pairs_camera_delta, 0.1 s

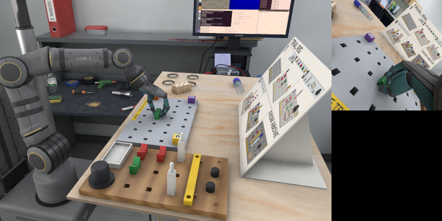R -26 6 911, 2 89 45, 98 7 -19, 11, tips 12 28 104, 18 51 105, 4 52 105. Base. Camera 438, -1 -90 -44

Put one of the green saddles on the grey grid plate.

position x=+0 y=+0 z=+0 rotation rx=+0.0 ry=+0.0 rz=+0.1 grip=+4 thumb thumb_x=+0 thumb_y=-3 thumb_z=+0 index index_x=+0 index_y=+3 index_z=+0 middle middle_x=+0 middle_y=+3 middle_z=+0
